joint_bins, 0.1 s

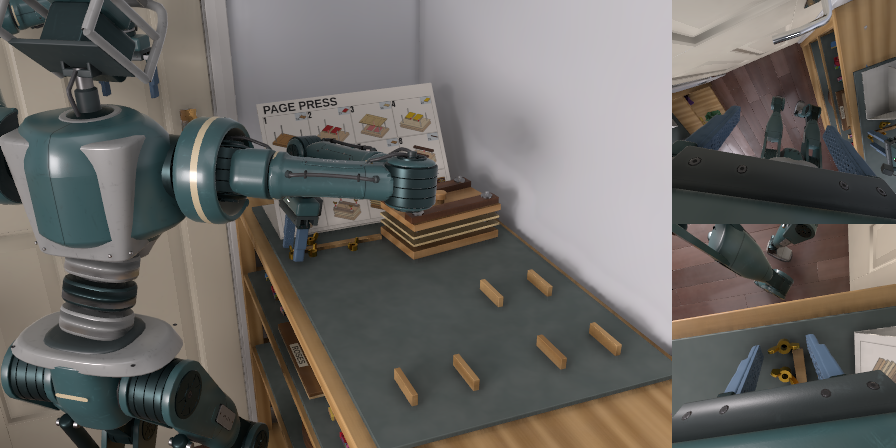R joints 64 84 -74 141 91 -83 -71, 252 -262 30, -12 15 -98, 79 61 0, 58. L joints 138 37 -107 100 -51 98 -120, 389 150 310, 0 0 -100, 0 -100 0, 110. Torso joints 371. Base. Camera -982 -743 708, 86 27 -43, 28 -96 -4

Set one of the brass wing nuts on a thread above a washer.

128 128 128 128 128 128 128 80 128 128 128 128 128 128 128 255 128 128 128 128
